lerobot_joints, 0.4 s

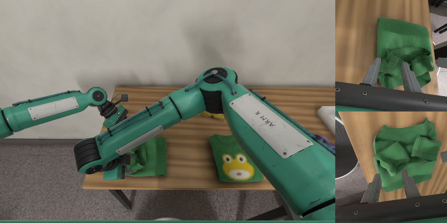R joints 83 -15 -109 98 73 -95 23, 377 144 851, 27 -28 -92, 96 8 26, 40. L joints 67 49 -88 98 113 -64 -58, 518 157 847, -27 -58 -77, -96 16 22, 40. Torso joints 642. Base. Head 0 49. Camera 134 3 1430, 66 0 -75, 0 -100 0
{"right_j1.pos": 83.5, "right_j2.pos": -14.8, "right_j3.pos": -109.2, "right_j4.pos": 98.0, "right_j5.pos": 73.2, "right_j6.pos": -95.3, "right_j7.pos": 23.5, "right_grip.pos": 36, "left_j1.pos": 67.4, "left_j2.pos": 49.1, "left_j3.pos": -87.7, "left_j4.pos": 97.7, "left_j5.pos": 112.9, "left_j6.pos": -64.4, "left_j7.pos": -58.3, "left_grip.pos": 36, "t1.pos": 641.6, "forward.pos": 0.0, "left.pos": 0.0, "turn_left.pos": 0.0, "pan.pos": 0.1, "tilt.pos": 48.6}

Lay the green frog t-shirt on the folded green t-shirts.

{"right_j1.pos": 84.4, "right_j2.pos": -9.0, "right_j3.pos": -106.0, "right_j4.pos": 105.5, "right_j5.pos": 73.4, "right_j6.pos": -95.4, "right_j7.pos": 31.3, "right_grip.pos": 39, "left_j1.pos": 73.6, "left_j2.pos": 45.1, "left_j3.pos": -90.2, "left_j4.pos": 97.6, "left_j5.pos": 109.5, "left_j6.pos": -70.6, "left_j7.pos": -55.4, "left_grip.pos": 39, "t1.pos": 641.4, "forward.pos": 0.0, "left.pos": 0.0, "turn_left.pos": 0.0, "pan.pos": 0.1, "tilt.pos": 48.6}
